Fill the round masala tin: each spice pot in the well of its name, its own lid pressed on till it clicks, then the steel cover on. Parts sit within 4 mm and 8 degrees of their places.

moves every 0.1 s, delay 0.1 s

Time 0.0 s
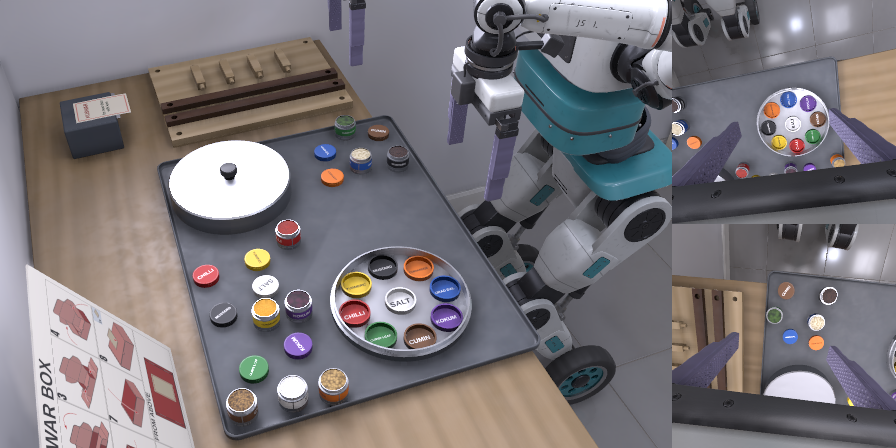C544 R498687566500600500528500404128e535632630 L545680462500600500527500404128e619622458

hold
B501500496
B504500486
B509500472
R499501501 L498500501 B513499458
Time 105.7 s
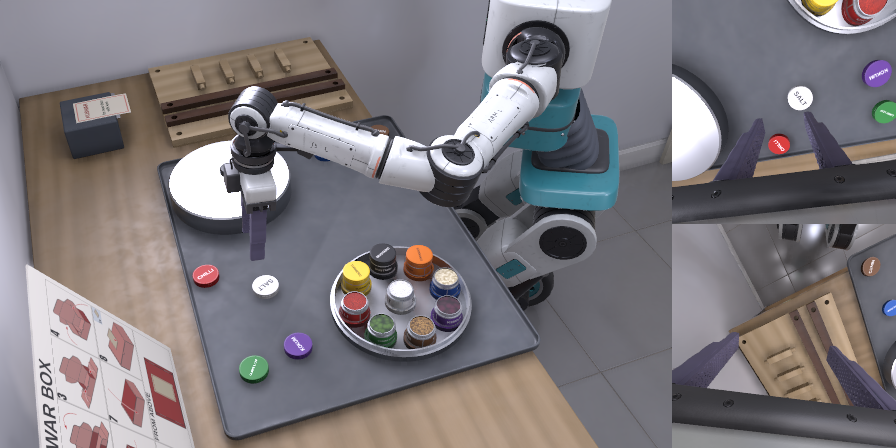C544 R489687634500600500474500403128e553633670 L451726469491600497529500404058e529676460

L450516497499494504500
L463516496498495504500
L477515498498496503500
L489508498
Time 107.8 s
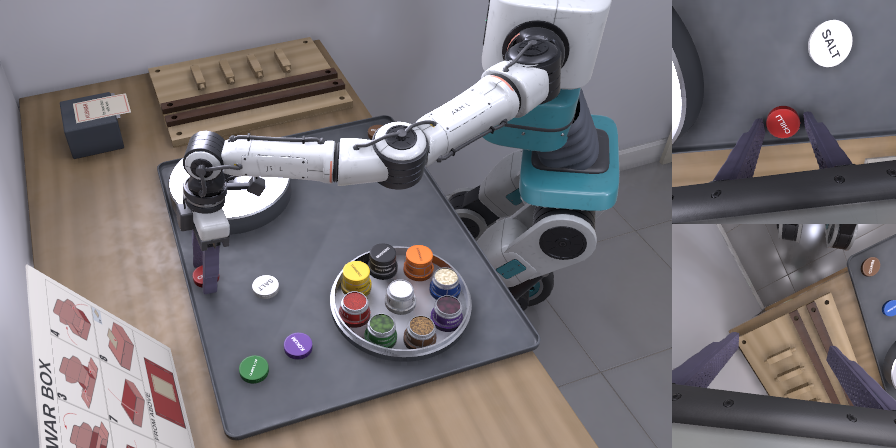C544 R488687634500600500474500403128e553633670 L433746468487599495537500407053e517682473

L500500500500500500460
L500500500500500500490
L500500500500500500490
L500500500500500500490
hold
L500499500
L500492500500499500500
L502484499500498500500
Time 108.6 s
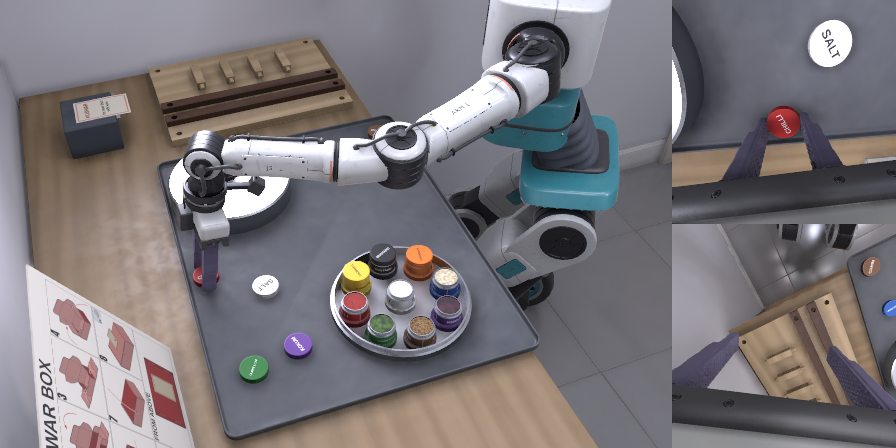C544 R488687634500600500474500403128e553633670 L433745468487599495538500407046e517681473

L511476496500493500500
L521471493500488500500
L531472489500484500500
L539478486501483499500
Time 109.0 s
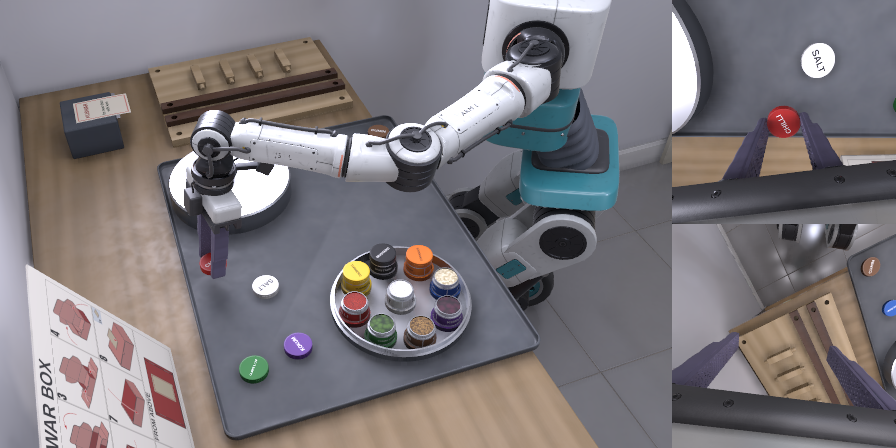C544 R488687634500600500474500403128e553633670 L444732464487599491556500417046e525678464

L544488484501482499500
L545497484501482499500
L545500485501482499500
L545501485501482499500
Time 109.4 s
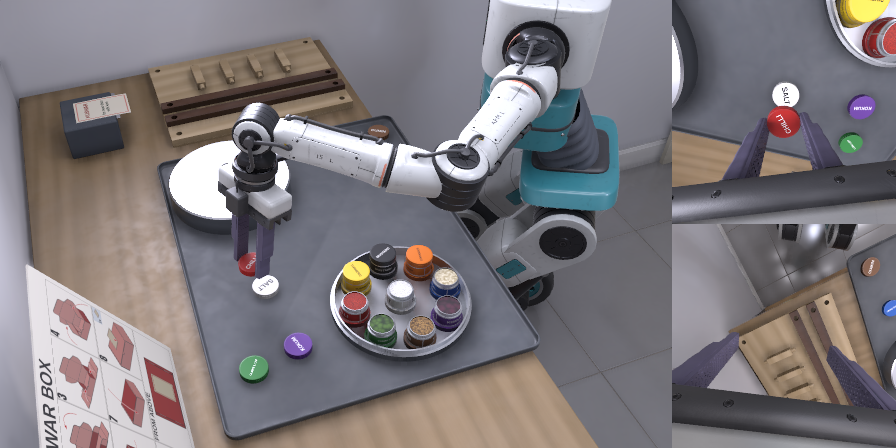C544 R488687634500600500474500403128e553633670 L461730457490599489574501433046e541677452

L545501485501482499500
L545500485501481499500
L545500484500481499500
L544501484500482499500e539493490
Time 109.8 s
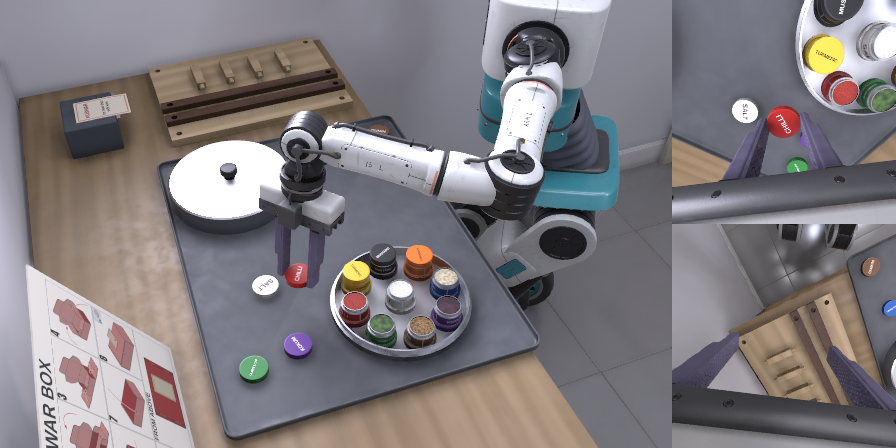C544 R489688634500600500474500403128e553633670 L484730449494599486592500460046e559673445

L542503486501482499500e537495493
L539505487501483499500e533495496
L529506490500486499500e524496498
L518506494500489500500e515500499
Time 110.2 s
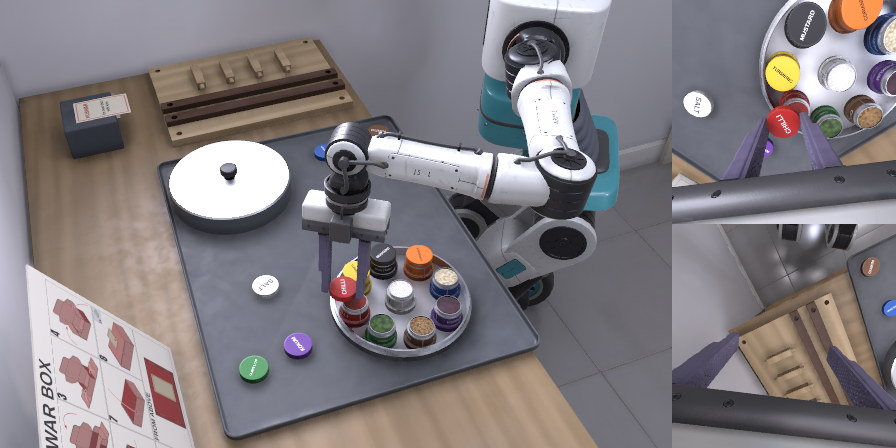C544 R489687634500600500474500403128e553633670 L498732445497599486598500481046e574671443

L508503498500494500500e505499500
Le500499500
hold
hold
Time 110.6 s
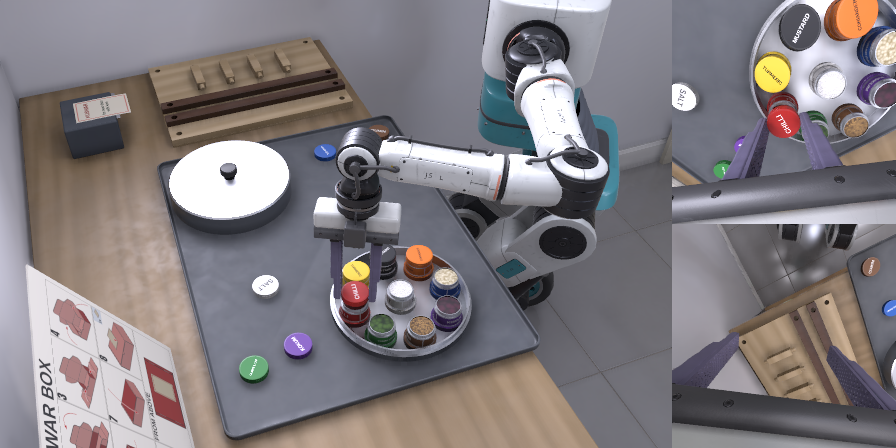C544 R488687634500600500474500403128e553633670 L500732444498599486599500486046e576671443

hold
hold
L499506500
L499512500
L500512500
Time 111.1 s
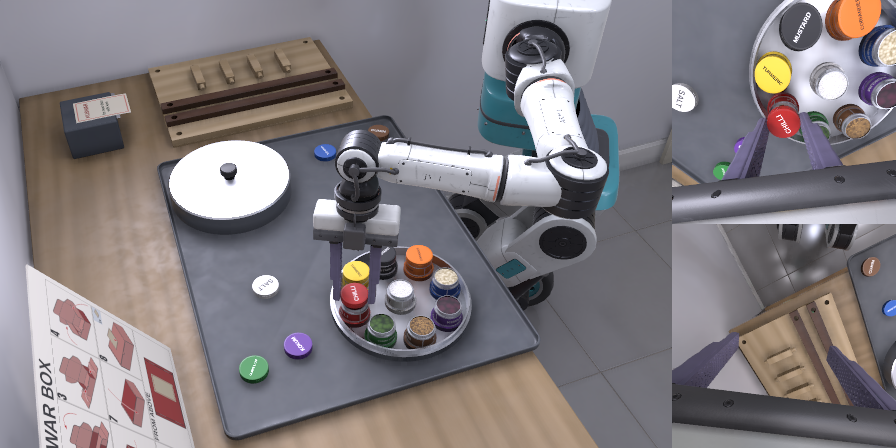C544 R488687634500600500474500403128e553633670 L500735444498599486599500486046e576671443

L501509500
L500505500
hold
hold
L500502500500500500512
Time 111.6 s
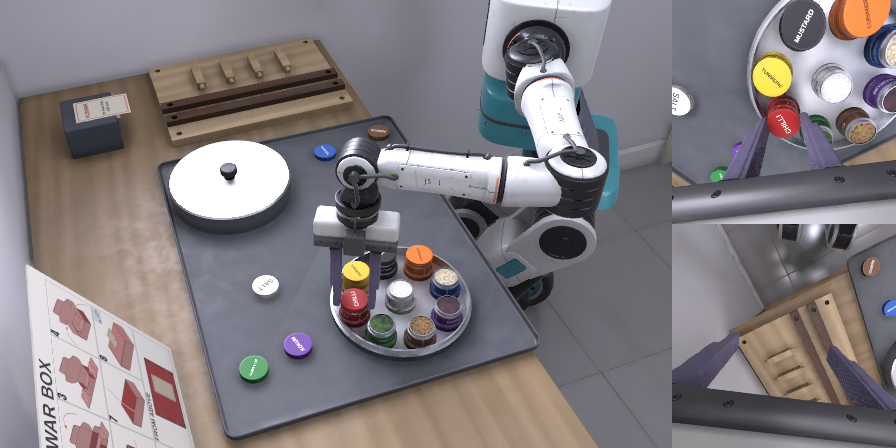C544 R489687634500600500474500403128e553633670 L500737444498599486599500486046e576670443

hold
hold
hold
hold
hold
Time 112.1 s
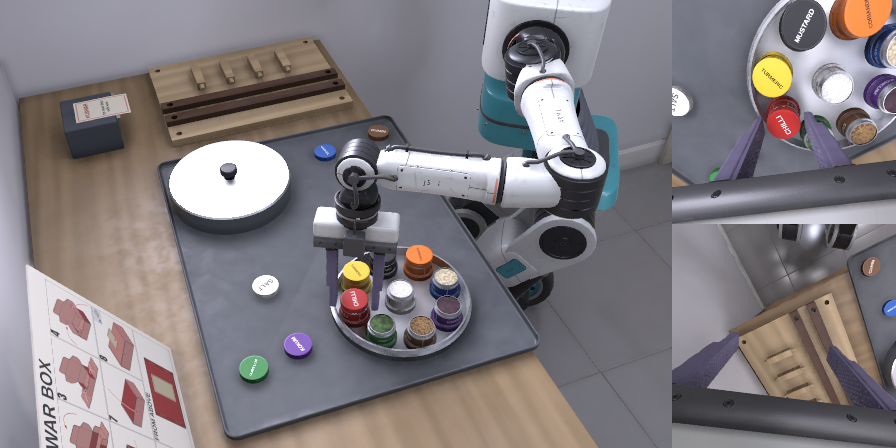C544 R488687634500600500474500403128e553633670 L500737444498599486599500486058e576670443

L500499500502500500500
L500493502508500499500
L501487503513500498500
L500490502510500499500
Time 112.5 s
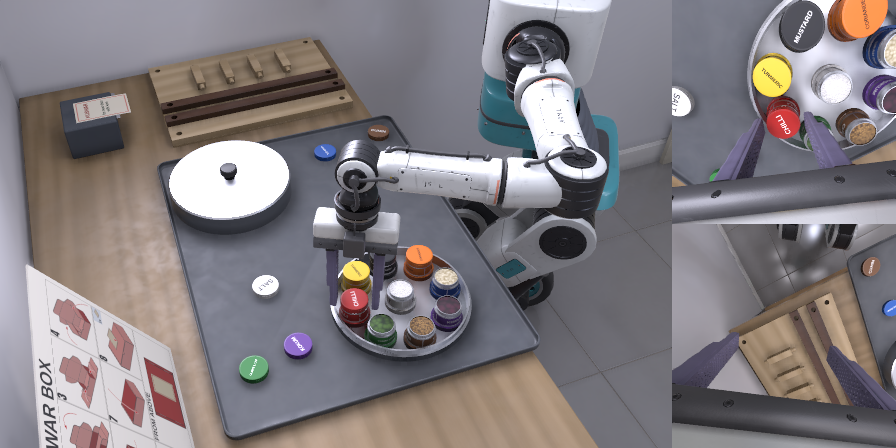C544 R488687634500600500474500403128e553633670 L500735445499600494599500486058e575671443

hold
hold
L500500500500500500466
hold
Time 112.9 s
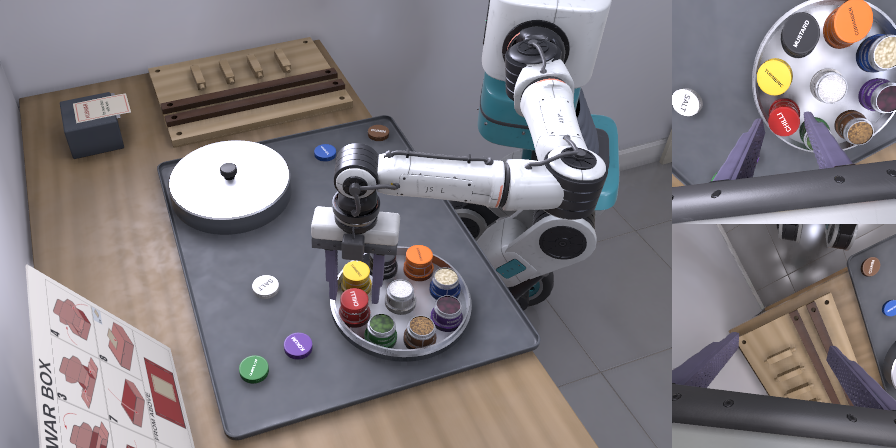C544 R489687634500600500474500403128e553633670 L500734445499600500599501486058e575671443

hold
hold
hold
hold
L501501500
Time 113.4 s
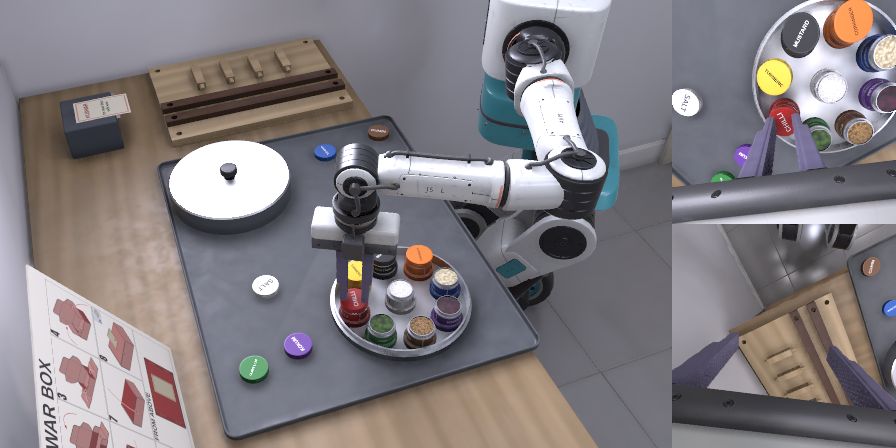C544 R488687634500600500474500403128e553633670 L500734445499600500599501486024e575671443

L501504500
L500507500500500499500
L500509500
L500511500
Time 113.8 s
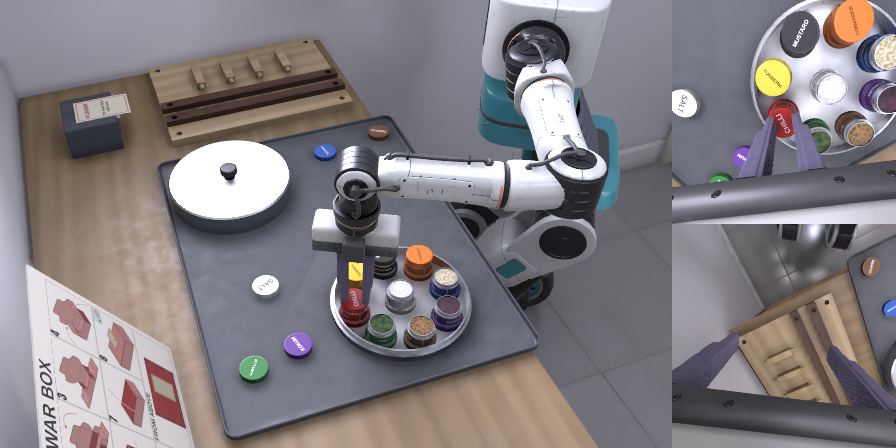C544 R489687634500600500474500403128e553633670 L500735445500600500599500486024e575671443

L500515500
L500518500
hold
hold
